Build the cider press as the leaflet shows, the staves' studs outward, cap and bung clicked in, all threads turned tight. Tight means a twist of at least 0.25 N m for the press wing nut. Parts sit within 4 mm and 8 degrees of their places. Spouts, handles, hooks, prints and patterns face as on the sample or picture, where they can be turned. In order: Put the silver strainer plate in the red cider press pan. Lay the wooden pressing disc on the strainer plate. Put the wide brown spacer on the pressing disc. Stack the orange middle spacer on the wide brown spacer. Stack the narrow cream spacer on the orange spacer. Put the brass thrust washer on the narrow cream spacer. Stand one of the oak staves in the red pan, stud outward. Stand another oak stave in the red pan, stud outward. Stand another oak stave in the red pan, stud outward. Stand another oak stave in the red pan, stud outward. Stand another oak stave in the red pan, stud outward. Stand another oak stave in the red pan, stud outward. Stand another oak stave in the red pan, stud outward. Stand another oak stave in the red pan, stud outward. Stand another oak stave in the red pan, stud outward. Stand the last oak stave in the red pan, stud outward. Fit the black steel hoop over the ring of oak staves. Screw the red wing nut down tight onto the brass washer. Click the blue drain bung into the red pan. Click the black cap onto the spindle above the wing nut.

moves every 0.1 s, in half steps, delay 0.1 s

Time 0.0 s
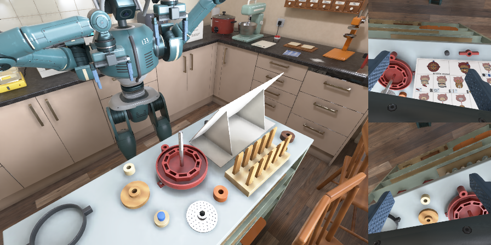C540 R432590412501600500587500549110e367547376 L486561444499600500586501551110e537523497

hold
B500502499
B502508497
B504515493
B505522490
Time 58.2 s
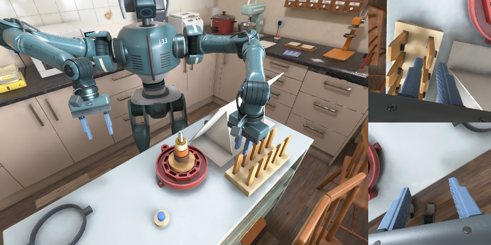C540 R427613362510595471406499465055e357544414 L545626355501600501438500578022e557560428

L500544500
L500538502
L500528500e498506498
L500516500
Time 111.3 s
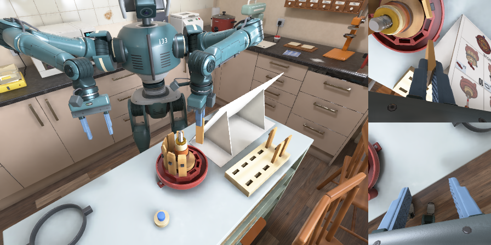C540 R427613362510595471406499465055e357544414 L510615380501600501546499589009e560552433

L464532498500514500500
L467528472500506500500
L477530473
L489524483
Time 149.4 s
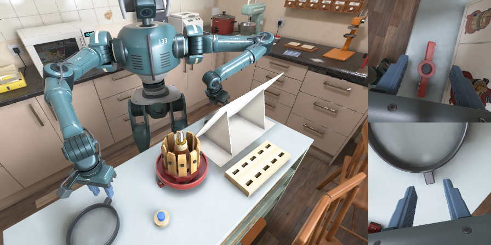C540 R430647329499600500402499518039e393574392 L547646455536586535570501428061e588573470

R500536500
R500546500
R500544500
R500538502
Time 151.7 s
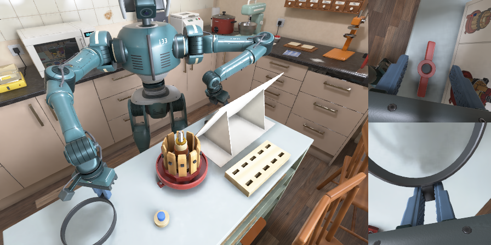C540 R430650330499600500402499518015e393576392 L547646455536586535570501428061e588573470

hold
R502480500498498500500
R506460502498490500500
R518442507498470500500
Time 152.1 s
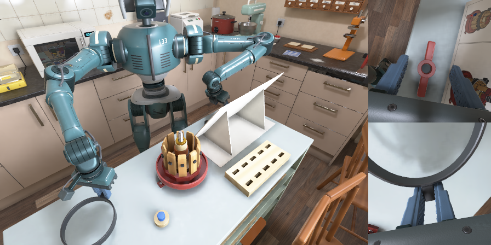C540 R431647330499600500401499517015e393573392 L547646454536586535570501428061e588573470

R529432513498450500500
R541420516498432502500
R547412518500422502500
R549408520500418500500
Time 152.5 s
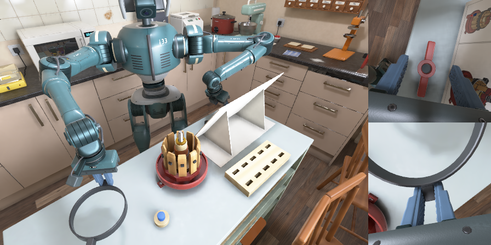C540 R438632332499600499403498475015e395565393 L547646455536586535570501428061e588573470

R549408520500418500500e526456507
R551410523500418500500e532456510 L500500500
R555418523500418500500e538464510
R561432525500418500500
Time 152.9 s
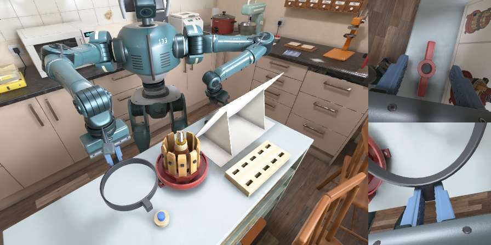C540 R449612337498600500435499424015e402557395 L547646455536586535570501428061e588573470

R569446527498416498500
R577466532498416498500
R582486534500418500500
R577512532500418500500
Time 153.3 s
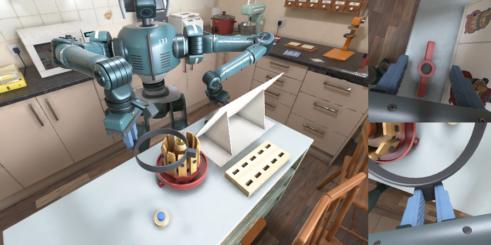C540 R464603343499600499493499400015e413554396 L547646455536586535570501428061e588573470

R563534525500420498500
R539554518500424498500
R523564511500430498500
R510558502500452498500
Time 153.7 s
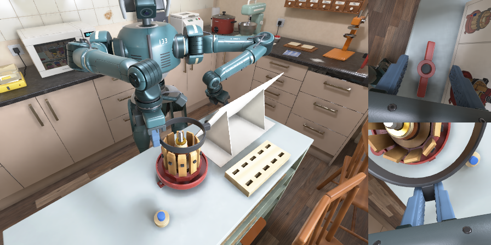C540 R476611348498600498550499413015e418560396 L547646455536586535570501428061e588573470

R504542500500474500500
R500522500500490500500
R500506502
R498498500502500498500
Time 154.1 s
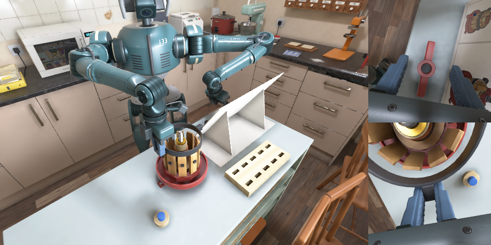C540 R477619349498600498565499424015e417563395 L547646454536586535570501428061e588573470

hold
hold
R502506502 L500518500500500498482e497500486
R504514502500502500500 L500536500e497504480
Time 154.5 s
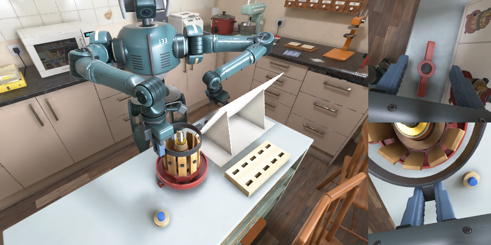C540 R477619349499600498565500424015e417563395 L547647454536586535570500428061e588573469

R502520502 L500544500
R500524502 L500544500
R500526502500500500500 L500538502e500524494
R500526500 L500528500498500502460e500522500
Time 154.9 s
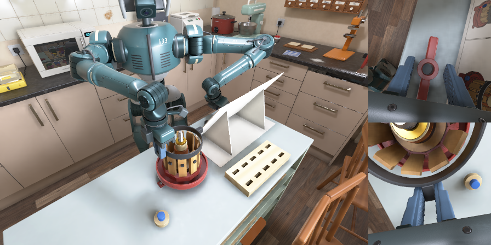C540 R477624349498600498564500423015e417566395 L547656455537586536570500428043e587576465

R500524500 L500516500498500502460e502512500
R500522500 L500506500500500500466e500502498
R500514500 Le500502498
R502504500
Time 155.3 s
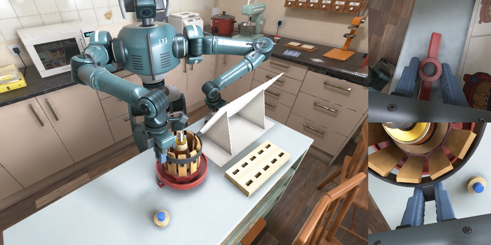C540 R477629349498600498564500423015e417568394 L547658455536586535570500428031e587577466

hold
hold
hold
hold
R500500500500500502511 L498486498500498500500
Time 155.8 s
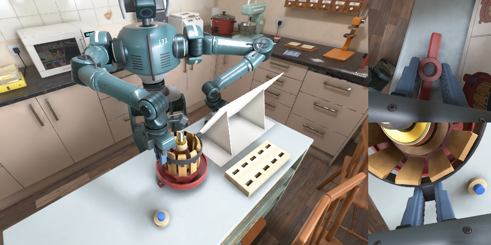C540 R477630349498600498564500423015e417568394 L547658455536586535570500428031e587578466

L494468496500492500500
L481452485500474500500
R500498500 L465444472500454500500
R500484498 L452436460500434500500
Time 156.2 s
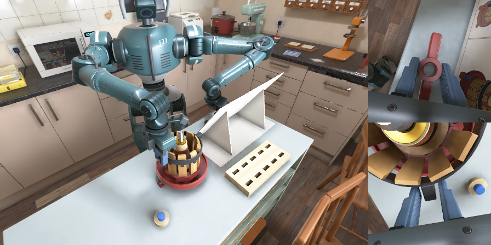C540 R477629349498600498564500423026e418568394 L544651452531586540579500439031e586575465

R498468498500502498520 L442428451500422500500
R491462490502512496500 L438424449500418500500
R481468477506526492500 L437424447500418500500e491470484
R472478459509546486500 L437424445500418500500e491466488
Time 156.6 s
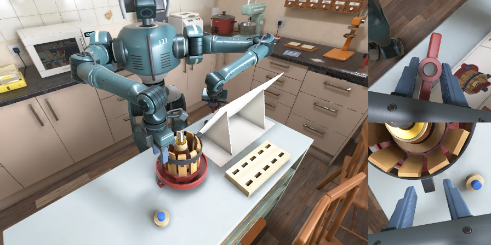C540 R476623347500600499559500419046e417566395 L531636442505587550600499492031e584569461

R469486446509560480500 L437424443500418500500e492470492
R475500441507568476500 L439424441500418500500e494474496
R485512439505572474500 L441424441500418502500e494472500
R499526440503572474500 L443430435500418502500
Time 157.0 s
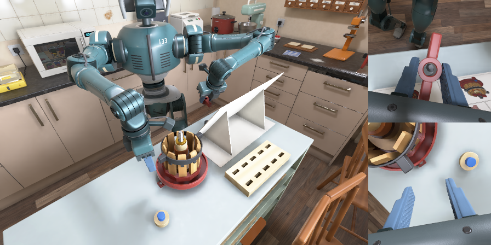C540 R470621336516599502518499402046e414569393 L518619429475587543586499551031e583563459

R511540440499572474500 L445436429500418500500
R525554441493572474500 L450448421502416500500
R531564443489570475500 L454458414500416500500e487470489
R531564449489566477500 L461472404500418500500e483470483
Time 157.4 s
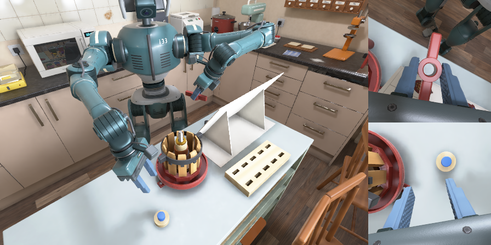C540 R473631323532594486464499407046e413577393 L506607413454586521540499591031e580557457

R528556455489558481500 L467484396500418500500e479472477
R522542467489542487500 L471494390500416500500e473470471
R515528479492526494500 L476498387498416500500e466466464
R506514490496514496500 L478500387498418500500e456460460
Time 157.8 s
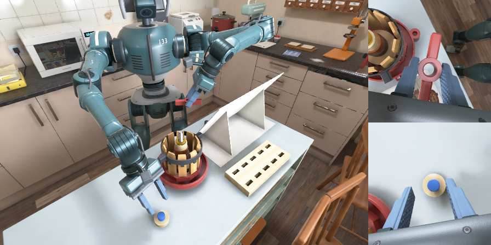C540 R478642315535588467432499427046e416582394 L499603390451587491480498598031e574550451

L480500389498420500500e444454455
L483502401498426498500e438452457
L486502417498438498500e438458461
L493508446498460500500e453472474
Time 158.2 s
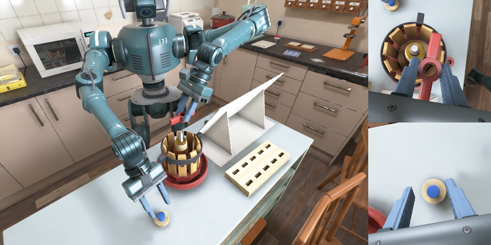C540 R478643314534587464429499429046e416582394 L495603368464587466431499572031e562541441

L498514470498478500500e473488483
L501512486498490498500
hold
L502500500500500500500
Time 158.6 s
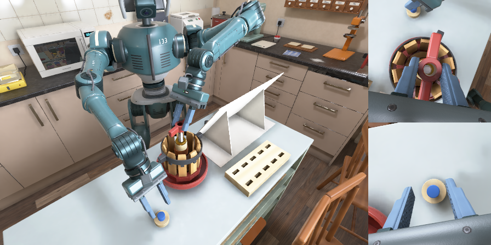C540 R478643314534587464429499429046e416582394 L494606362470587460420500560031e558539439

L502498502
R500502500500500500488 L502500502
R500518500 L500508502
R500534500 L502516504
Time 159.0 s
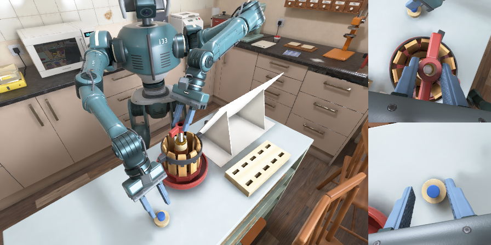C540 R478643314534587464429499429036e416583394 L494606362469586460420500560031e558540439

R500544500 L502524502
R500542498 L502530502
R498538500 L500532502
R500530500500500500466 L500530500502502500500
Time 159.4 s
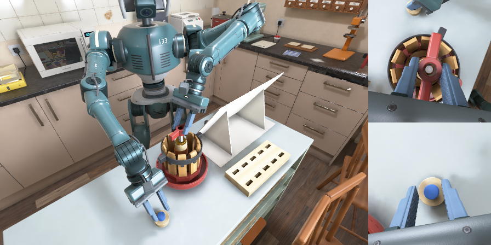C540 R478652314534587464429499429034e419589395 L494611362469586460420500561031e558542438

R500516500 L500516500502516500500
L500504502500534500500
L500502502500554500500
L500502502500572500500
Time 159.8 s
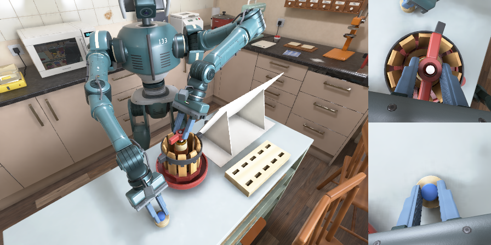C540 R478655314535587464429499429022e420590396 L494614362463587467432500574031e562549436

L500502504500580500500
L500502504500578500500
L500502504500562502500
L500502502500542502500e479514479
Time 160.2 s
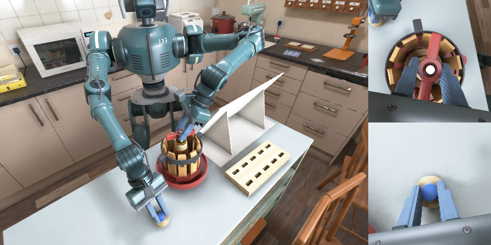C540 R478655314535587464429499429022e420590396 L494615363451587492482499598031e560560430

L502502502500520502500
L502502502500506500500
hold
hold
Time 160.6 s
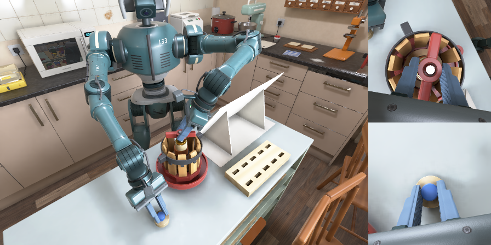C540 R478655314535587464429499429022e420590396 L494615363450587498495499600031e558560429

L502502500500500500540
L502500500500500498540
L502502500501500486540
L498502500501500472540
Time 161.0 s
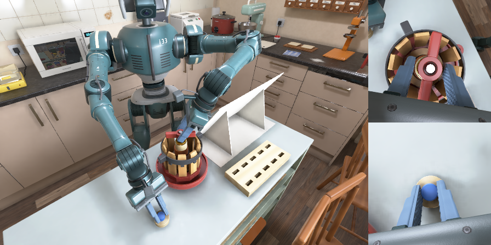C540 R478655314534587464429499429022e420590396 L494615363454589499495499600051e557559429

L486502505502500466539
L475502517500500464500
L468500532500500464500
L466498542502500464500
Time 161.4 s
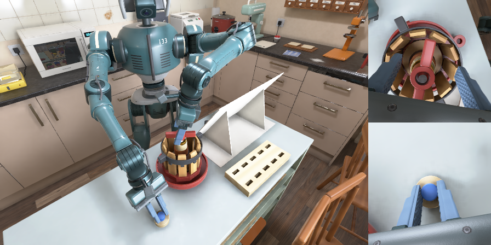C540 R478655314534587464429499429022e420590396 L489615367478598499495500600087e548551426

L472500549502500464500
L481502551502500468500
L505500556501500480500
L525500557
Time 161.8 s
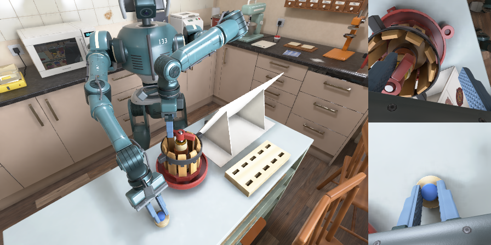C540 R478655314535587465429499429022e420590396 L486615378500600500495500600090e541543426

L548500544
L561502525e550494533
L564502495
L560500469
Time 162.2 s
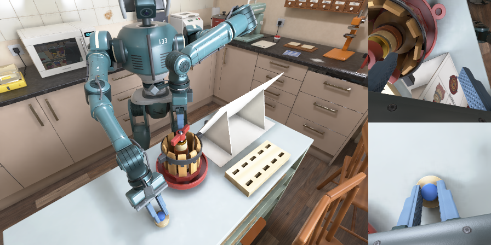C540 R478655314534587464429499429022e420590396 L497615383500600500496500600090e551542432

L541500448
L515502437
L485502435
L461502444
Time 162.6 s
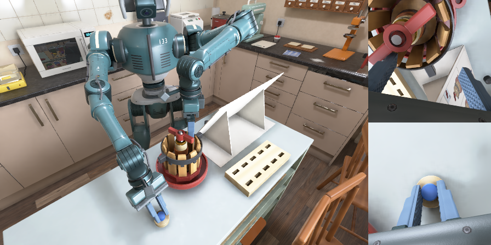C540 R478655314534587464429499429022e420590396 L501615371500600501495499600089e548546428

L442502467
L434500493
L439500521e470486495
L450500544e488478505
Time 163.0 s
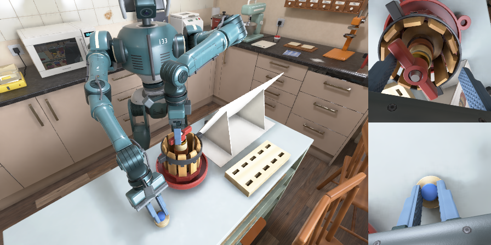C540 R478655314535587464429499429022e420590396 L489616369500600500495500600090e538546423

L475500561e513476517
L501500566e533478526
L531502560e546484532
L552502543
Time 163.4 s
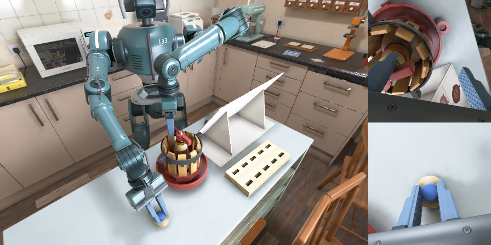C540 R478655314535587464429499429022e420590396 L487616380500600500496500600090e541542426

L563500515
L567500489
L556502463
L537502446
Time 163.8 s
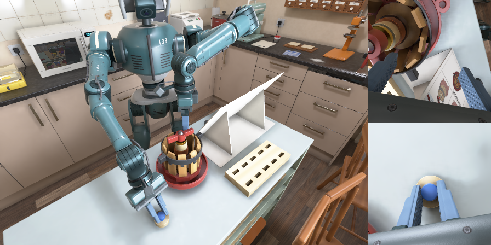C540 R478655314534587464429499429022e420590395 L501616380500600500496500600090e552543432

L507502436
L481502435
L454502450
L439500471e443500471
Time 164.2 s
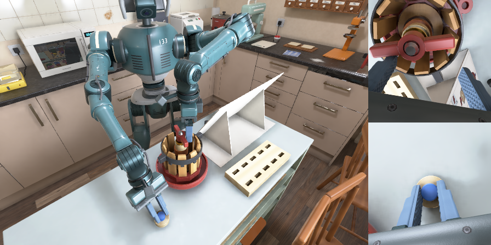C540 R478655314534587464429499429022e420590395 L498616368500600501495499600089e544547425

L434500501
L439500527
L457502550
L481500563
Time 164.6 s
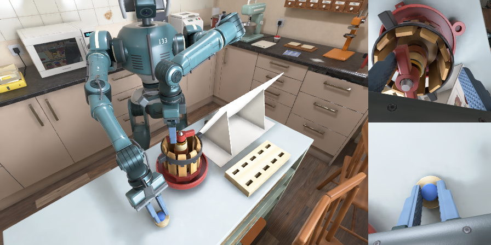C540 R478655314535587464429499429022e420590396 L486617372500600500495500600090e538545424

L509500565
L533500556
L554500535
L566502511e547498530
